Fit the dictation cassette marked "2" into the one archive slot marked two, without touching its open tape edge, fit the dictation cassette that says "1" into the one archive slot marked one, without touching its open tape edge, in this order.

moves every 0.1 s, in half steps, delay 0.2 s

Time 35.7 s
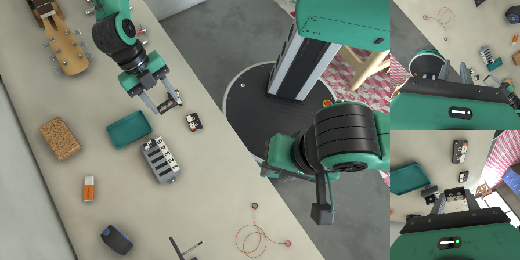C567 R487678340548581466580476555049e454610450 L540647289479598504405478522026e643611289

R528490476485464499500 L455526565504498526500
R526492477485466499500 L457524564504498526500
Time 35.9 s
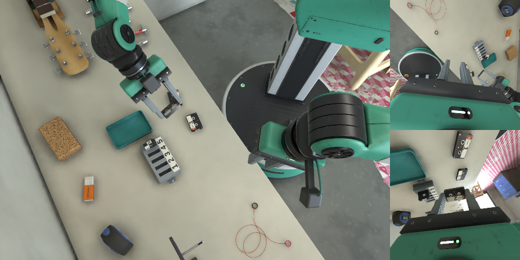C567 R490678338553578468572479567049e453614447 L535650296470595506407469521026e642615288

R528492476484466497500 L455526565506498525500
R528490476482466497500 L453528563506498525500
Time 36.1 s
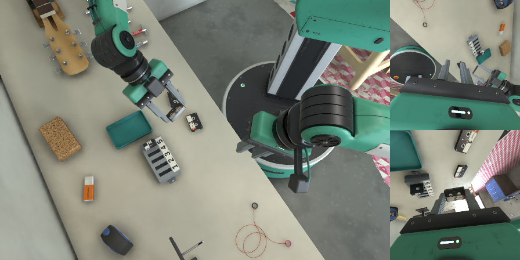C567 R492677336556577470564482574049e451617443 L531652301463593507409463520026e641619288

R527492479483466499500 L452528559505498528500
R527492479485466499500 L450530554505498528500
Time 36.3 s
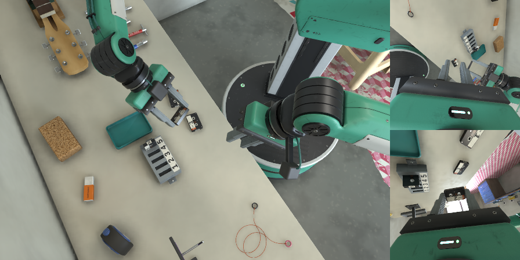C567 R494677333561575473554486583049e450621438 L526655308455589508413454519026e640624289

R527492479485466499500 L450536541504498526500
R523492480487468498500 L452540526503500524500
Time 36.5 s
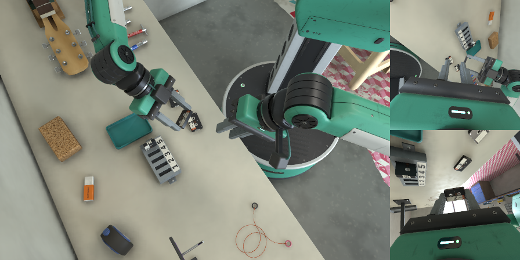C567 R498676330565572478540492591049e449624434 L519659316444583510419444516026e639629289

R517494488491478499500 L469528514503500516500
L489510504
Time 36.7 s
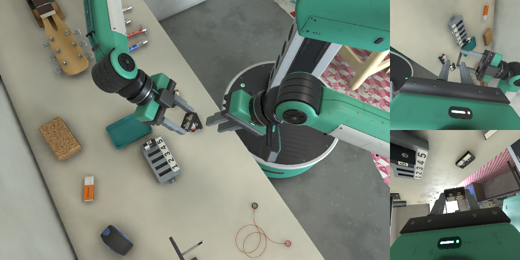C567 R500675327568571482528497596049e448628429 L513663321437577511425436515026e636634290

L501498502501500502500
hold
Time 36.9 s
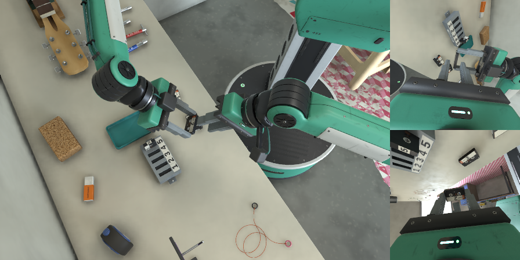C567 R502675325570570486519500598049e448631425 L509667322432572512429431514026e635639292

hold
hold
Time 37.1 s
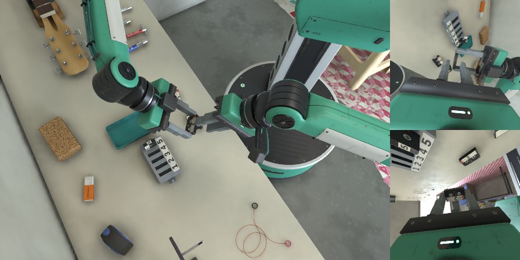C567 R502675325570570486518501598049e448631425 L509667322432572512429431514026e635640292

hold
hold
L505496503
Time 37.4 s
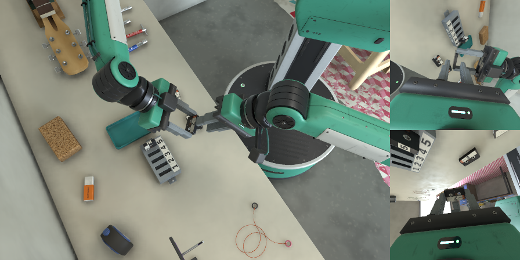C567 R502675325570570486518501598049e448631425 L509667322432572512429431514026e635640292

hold
hold
hold
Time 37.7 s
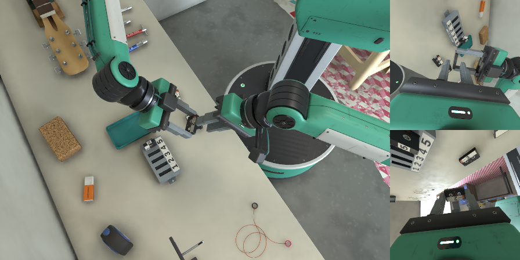C567 R502675325570570486518501598049e448631425 L509667322432572512429431514026e635640292

L490508503
L478518505
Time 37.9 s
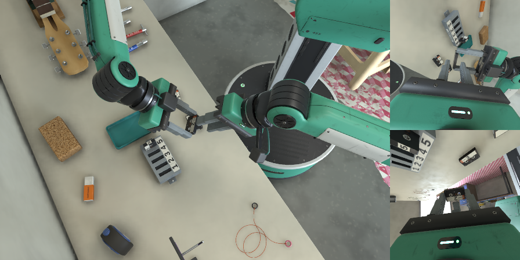C567 R502675325570570486518501598049e448631425 L509667322432572512429431514026e635640292

L475524506
L478522505
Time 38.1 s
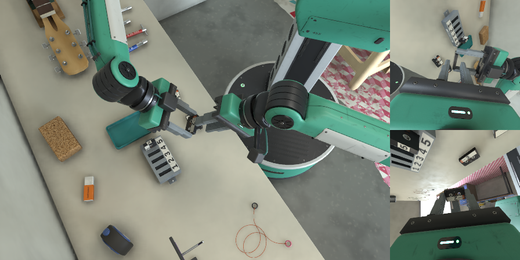C567 R502675325570570486518501598049e448631425 L508668322432572512429431514026e635640292

L487516504499500498500
L493506504
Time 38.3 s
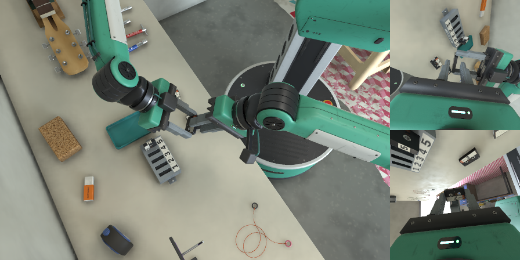C567 R502675325570570486518501598049e448631425 L505671323432572512429431514026e632641293

hold
hold
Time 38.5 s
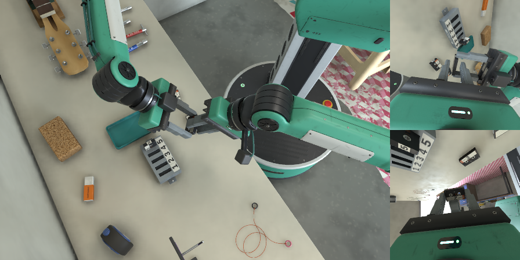C567 R502675325570570486518501598049e448631425 L503672323432572512429431514026e630642294

L503498501501500502474
hold
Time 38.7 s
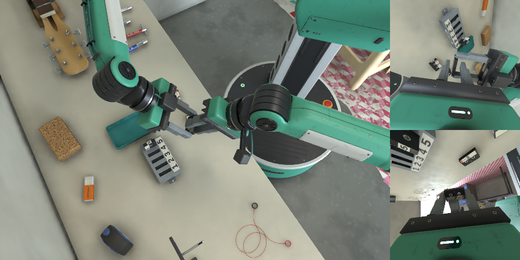C567 R502675325570570486518501598049e448631425 L503673323432573512429431514026e630642294

hold
L503498501
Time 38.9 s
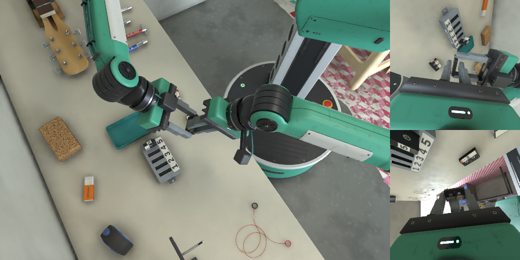C567 R502675325570570486518501598049e448631425 L503673323432572512429431514009e630642294

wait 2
R503498501498500501521
hold
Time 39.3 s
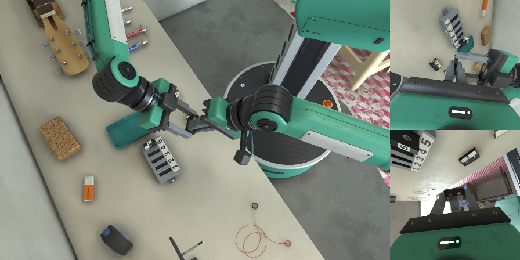C567 R502675325570570486518501598049e448631425 L503673323432572512429431514007e630642294

hold
hold
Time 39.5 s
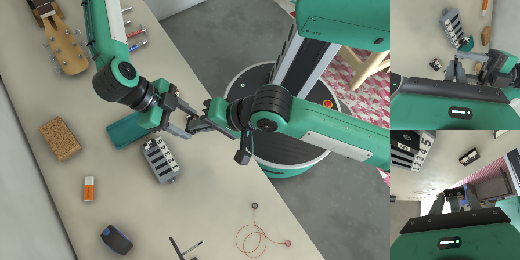C567 R502675325570570486518501598065e448631425 L503673323432572512429431514007e630642294

R492488502
R477472505
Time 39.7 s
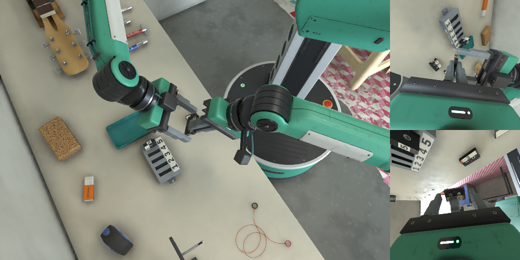C567 R502675325570570486518501598070e448630425 L503673323432572512429431514007e630642294

R464460507 L503498501514484498500
R463458503 L503498503542456493500
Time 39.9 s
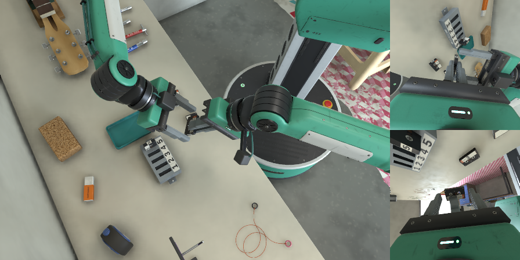C567 R502674325570570486518501598070e448630426 L503673323432572512429431514007e630642294

R475468500502500499480 L503496503562434489500
R490484495 L503498501570426488500
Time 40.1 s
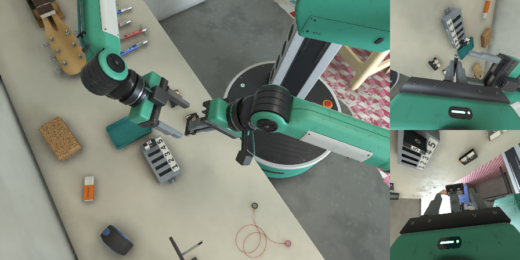C567 R496669326570570486519502598070e448629427 L503673323432572512427431502007e630643294

R501494496500500500463 L502498499570424488500
L503498501570424488500
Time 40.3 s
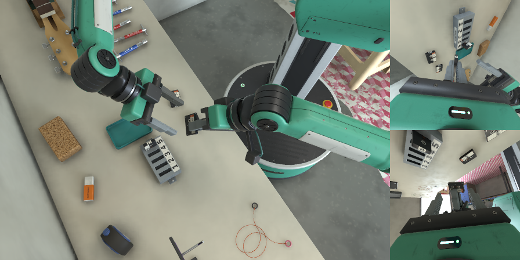C567 R494666326570570486519501598056e448628427 L503673323432572512429439466007e630646295

L501496504566430490500
R503498501 L501498504560436489500
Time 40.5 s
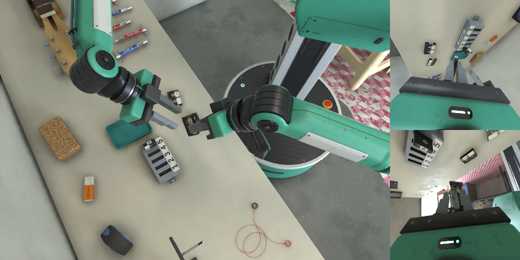C567 R494666325570570486519501598030e448629427 L503673323432572512440456433007e629650296

L501498502548448491500
L503498501534464495500
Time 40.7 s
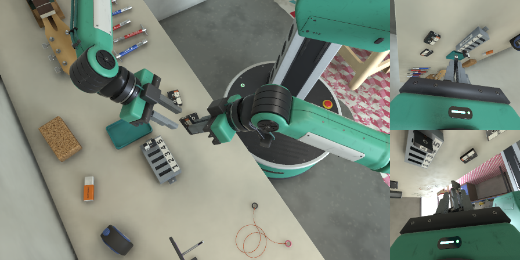C567 R494666325570570486519501598030e448629427 L503673323432572512454471416007e629654298

L503498501520478498500
hold
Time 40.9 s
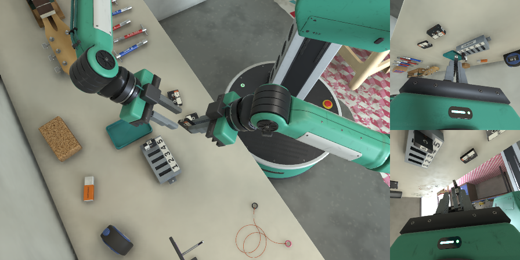C567 R494666325570570486519501598030e448629427 L503673323432572512475493404007e628657299

L503498501502498499500
Le495508506
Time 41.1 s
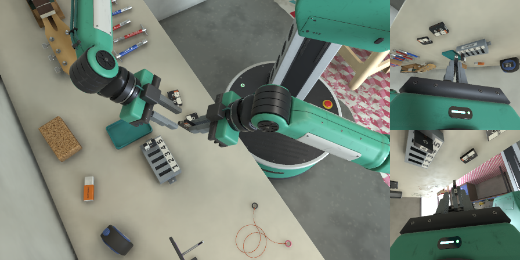C567 R494666325570570486519501598030e448629427 L503673323432572512481499402007e628658300

hold
hold
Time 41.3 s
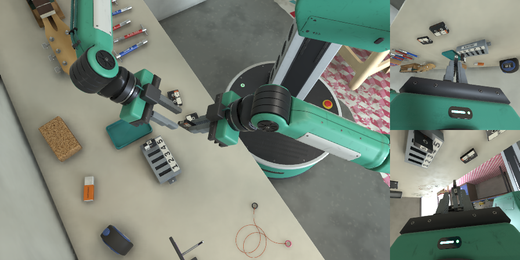C567 R494666325570570486519501598030e448629426 L503673323432572513481499402007e628658300

hold
R519514500
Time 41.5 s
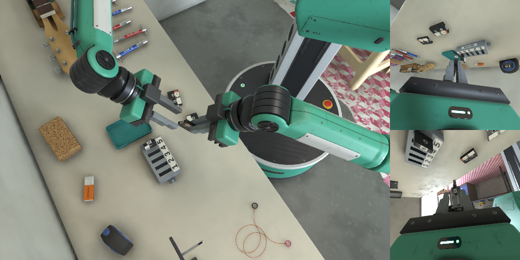C567 R494666325570570486519501598030e448629426 L503673323432572513481500402007e628660301

R531526499501500502500
R529524499
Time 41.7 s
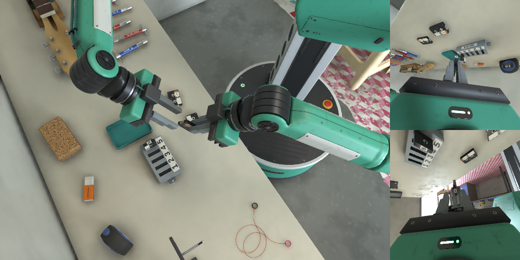C567 R494666325570570486519501598030e448629426 L503673323432572513481499402007e628660301

R518514498
R511506501
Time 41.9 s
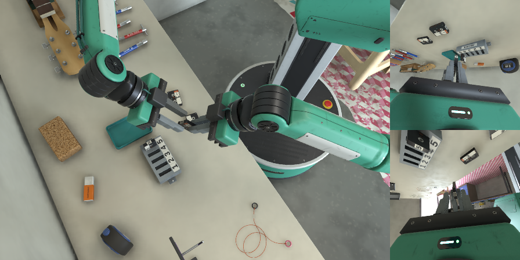C567 R498670325570570486518501598030e448630426 L503673323432572513481499402007e628660301

hold
hold
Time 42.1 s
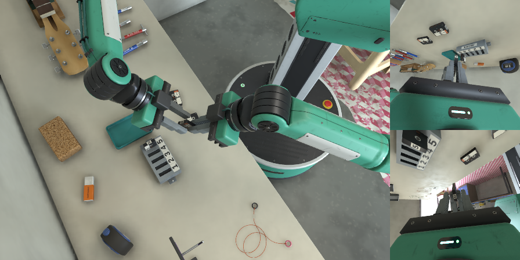C567 R499671324570570486519501598030e448630425 L503673323432572513481499402007e628659301

R503498501500500500470
hold
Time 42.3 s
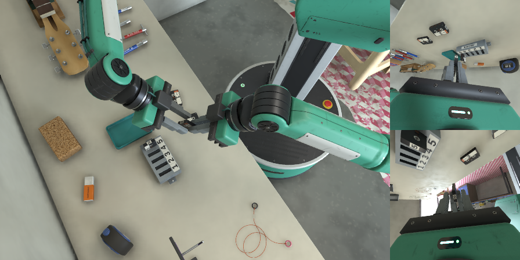C567 R499671325570570486519501598030e448630425 L503673323432572513481499402007e628659301

hold
hold
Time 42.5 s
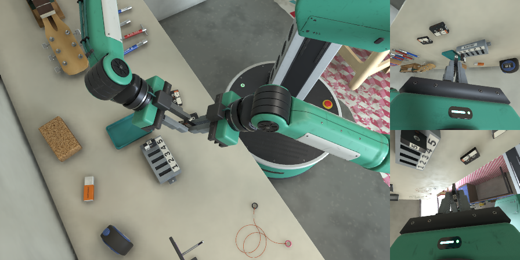C567 R499671324570570486519501598011e448630425 L503673323432572513481499402007e628659301

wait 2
L503496501500500500519
hold
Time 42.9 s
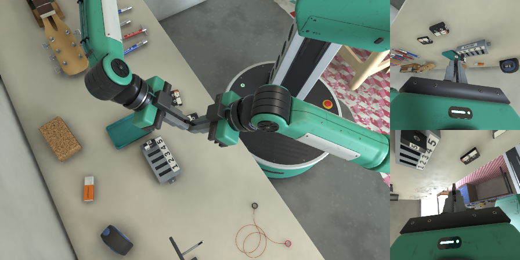C567 R499671324570570486519501598007e448630425 L503673323432572513481499402007e628659301

hold
hold
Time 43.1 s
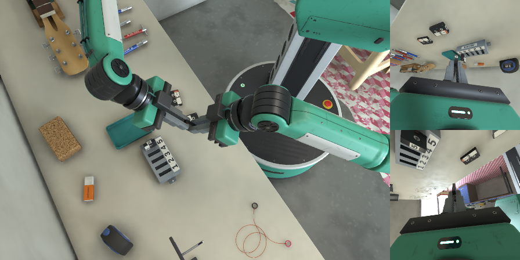C567 R499671324570570486519501598007e448630425 L503673323432572513481499402017e628659301

L510488499
L529472497
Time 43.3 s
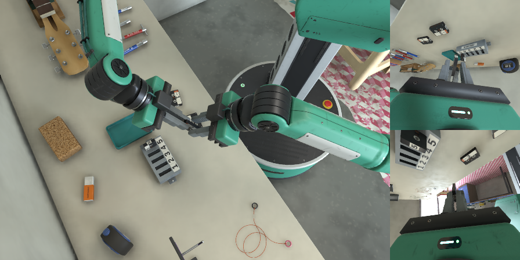C567 R499671324570570486519501598007e448630425 L503673323432572513481499402026e628659301

R499498496498496507500 L544456494
R491498486495486518500 L553446494
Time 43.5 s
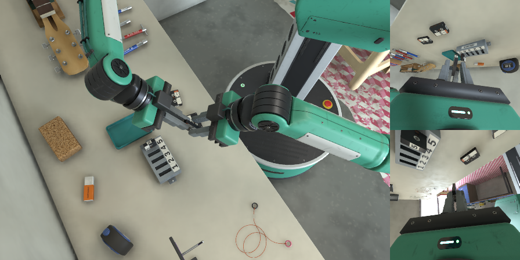C567 R499671325570570486519501598007e448630425 L503673323432572513481500402026e628659300

R485498480496478527500 L548448493
R483498478496476528500 L538458494
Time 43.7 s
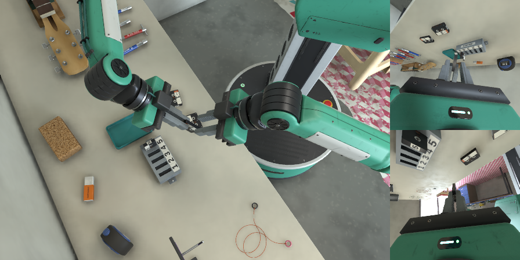C567 R499672324569571487517501598007e448631424 L508668322432572512481499402026e631657298

R483498478495476529500 L527472498500500500500
R483498478494476527500 L515484500
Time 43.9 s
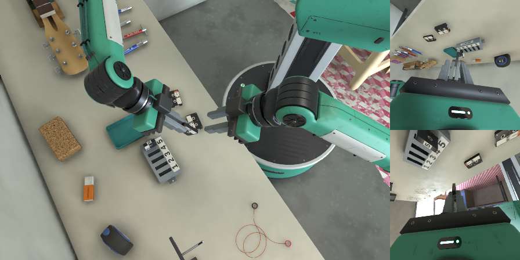C567 R498671323565575490512504599007e448633419 L512663322432572512481499402026e635655296

R483498478494476527500e503506451 L507494502
R483500478495476529500
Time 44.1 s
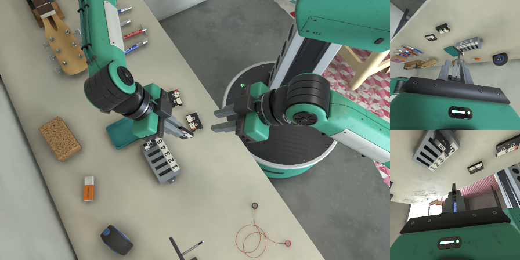C567 R495671319555583495500506600007e448635414 L516659321432572512481499402026e637654295

R482498476495476529500
R482496476495476529500
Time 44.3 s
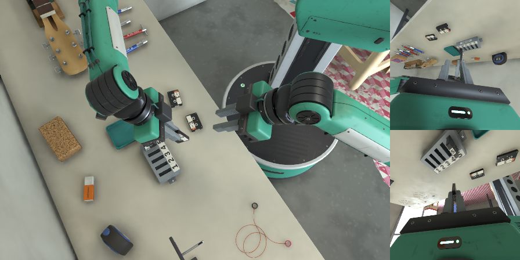C567 R493671317547588498490508599007e448636409 L516658321432572512481499402026e637654294

R484496476496476528500
R484496476494476527500
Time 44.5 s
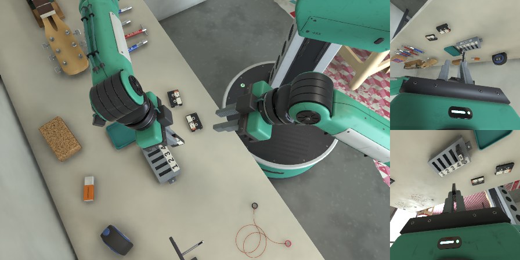C567 R491671314537593500480508598007e448636404 L517658321432572512481499402026e637654294

R482500476494476527500
R480502477495478529500
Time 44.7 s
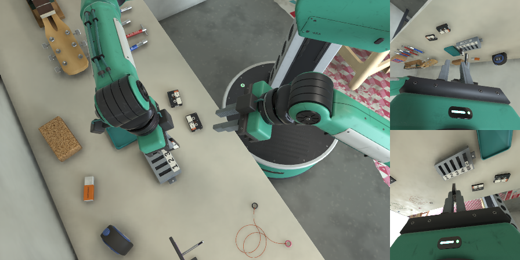C567 R489671311527596502471507595007e449637399 L516658321432572512481499402026e637654294

R486520481496478527500
R489548487495480523500
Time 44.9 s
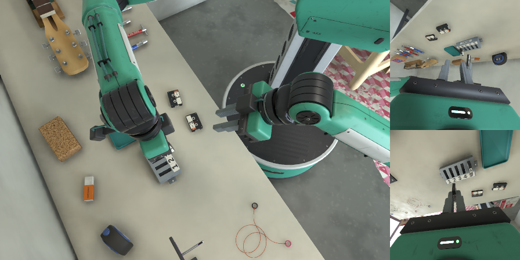C567 R487671309520598502464506593007e450637395 L516658321432572512481499402026e637654294

R494554495497486516500
R498534501499494509500
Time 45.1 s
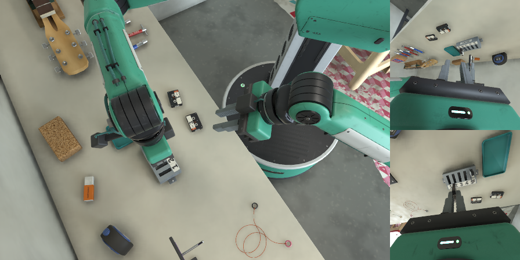C567 R484673306508600501454502589007e451637392 L516658321432572512481499402026e637654294

R503514501
hold
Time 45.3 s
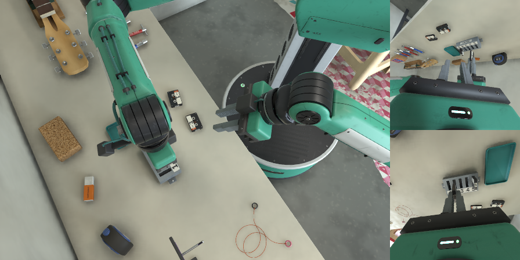C567 R483679305501600500449500586007e451639392 L516658321432572512481499402026e637654294

hold
hold
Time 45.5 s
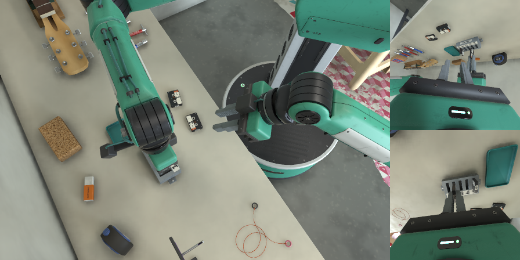C567 R483681305500600500448499585007e451640392 L516658321432572512481499402026e637654294

R503506501498500501500
R504514501
R504516501
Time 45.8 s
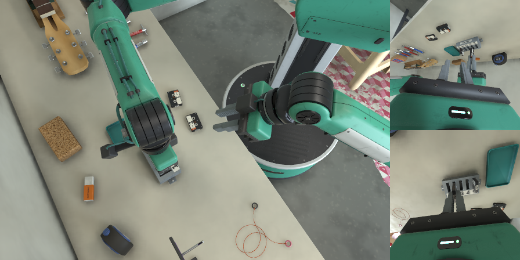C567 R483682305500600500448499585007e451640392 L516658321432572512481499402026e637654294

R504514501
R503514501
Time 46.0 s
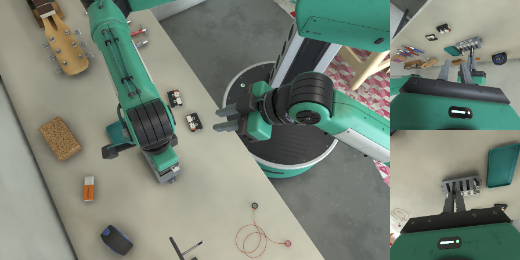C567 R484683305500600500448500585007e451640392 L516658321432572512481499402026e637654294

R503516501
R503510501
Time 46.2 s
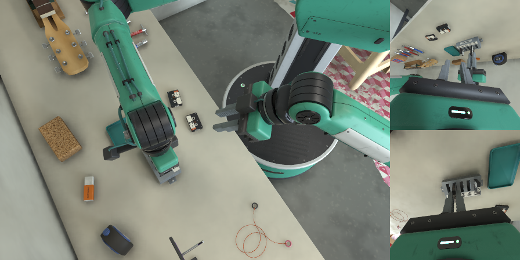C567 R484685305499600500448500585007e451641392 L516658321432572512481499402026e637654294

hold
hold
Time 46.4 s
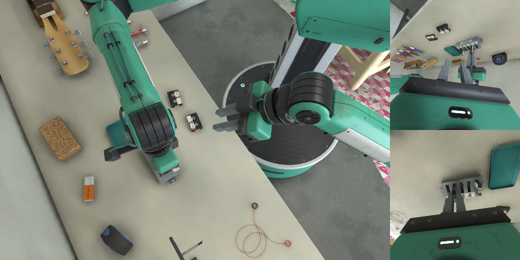C567 R484687305499600500448500585007e451641393 L516658321432572512481499402026e637654294

hold
R503506501
R503512501
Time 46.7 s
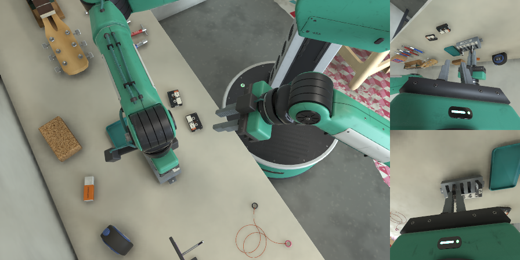C567 R484687305499600500448500585007e451641393 L516658321432572512481499402026e637654294

R503514501
R502510499498500501510
